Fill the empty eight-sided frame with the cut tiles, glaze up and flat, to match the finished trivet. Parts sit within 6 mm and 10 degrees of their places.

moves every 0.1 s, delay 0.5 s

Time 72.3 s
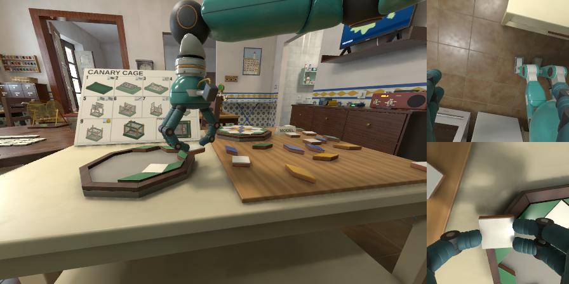C515 R483527331500600499422500438032t500474630i512523631m488523631e557458325 L398470244501600500595499532126t500575645i512426647m488426647e368445185 E481516

hold
hold
R500502500
R499504500
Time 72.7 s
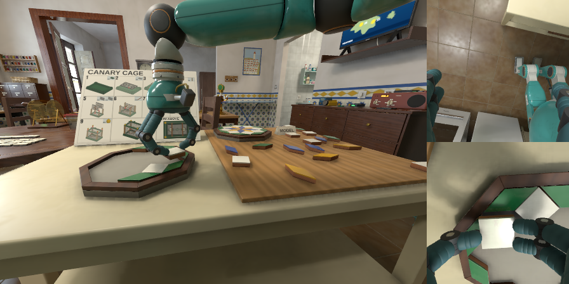C515 R476529330500600500426499433032t500474630i512523631m488523631e550460325 L398470244501600500595499532126t500575645i512426647m488426647e368445185 E481516

R499506500
R500508500
R501507499
R502505499
hold
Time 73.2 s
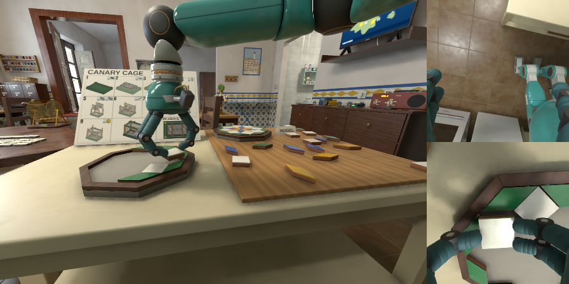C515 R476530330499600500426499433032t500474630i512523631m488523631e550460325 L398470244501600500595499532126t500575645i512426647m488426647e368445184 E481516

hold
hold
Rt500503499i500497499m500497499
Rt500500499i500499500m500499500
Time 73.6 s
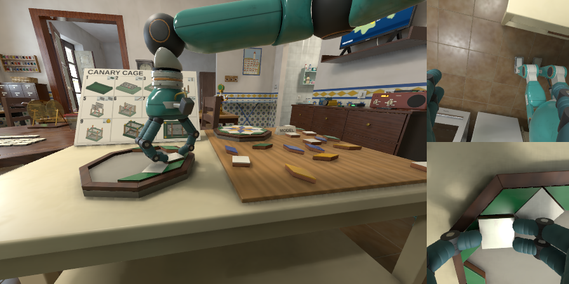C515 R476532330499600500426499433032t500474630i512523631m488523631e550462326 L398470244501600500595499532126t500575645i512426647m488426647e368445184 E481516

Rt500498500i500502500m500502500
Rt500497500i500503500m500503500
Ri500504500m500504500
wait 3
R500497500e498495500
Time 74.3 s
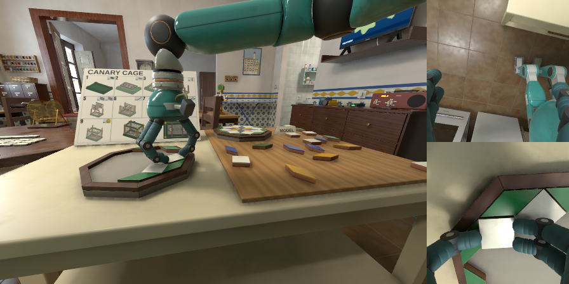C515 R476532330499600500426499433033t500474629i512524631m488524631e550462326 L398470244501600500595499532126t500575645i512426647m488426647e368445184 E481516

R501490500
R508488499500501499500
R520490499500503500500
R533495499500504500500
R542497498500506500500
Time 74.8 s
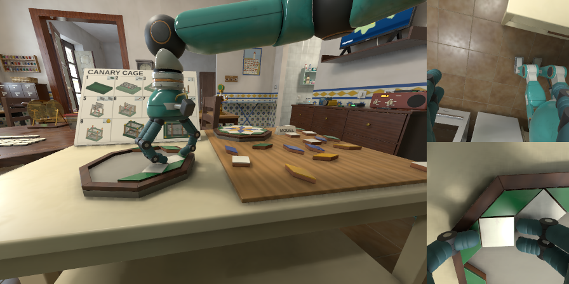C515 R476532330499600500426499433038t500472630i512527631m488527631e550461326 L398470244501600500595499532126t500575645i512426647m488426647e368445185 E481516

R549499497500507500500e546493493
R553500497500507500500e550493489
R557501497500507499500e552493485
R557501497499507499500e553493480
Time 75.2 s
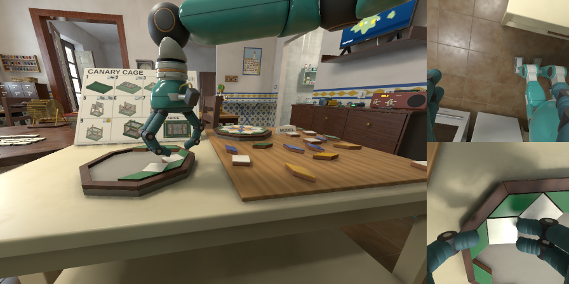C516 R486530335500600500424500435039t500472630i512527631m488527631e562460330 L402472250501600501595499532126t500575645i512426647m488426647e372447190 E481516

R556500497499507500500e551494476
R556500497500507500500e551492471
R557501497500507500500e548492467
R556500497500507500500
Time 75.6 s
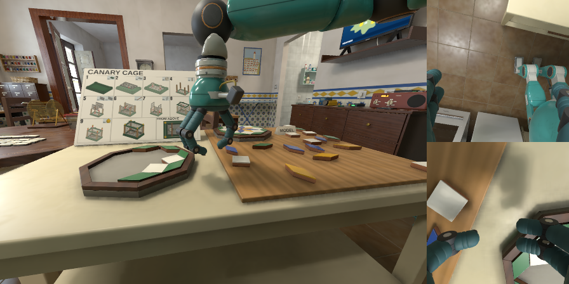C516 R505529334500600500419500442039t500472630i512527631m488527631e578458327 L402472250501600500595499532126t500575645i512426647m488426647e372447190 E481516

R556500497500507499500
R556500497500507499500
R556500497500507500500
R556500497499507500500
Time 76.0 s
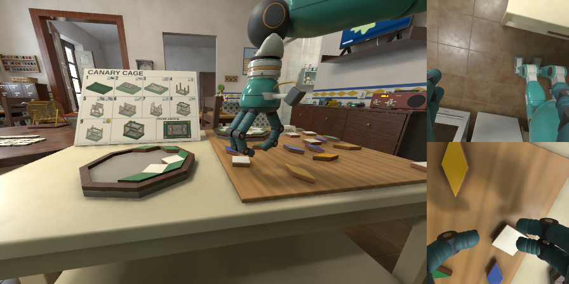C515 R528528327499600500412500452039t500472630i512527631m488527631e602452308 L398470244501600500595499532126t500575645i512426647m488426647e368445184 E481516

R556500497499507499500
R556500497500507499500
R556501497500507500500e515492459
R557501497500508500500
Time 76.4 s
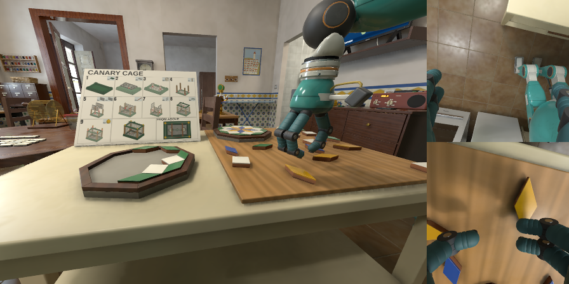C515 R552528325500600500408500461039t500472630i512527631m488527631e618448290 L398471244501600500595499532126t500575645i512426647m488426647e368445184 E481516

R555500498500508500500
R553500497500507499500
R547501497500507499500
R539502498500507500500
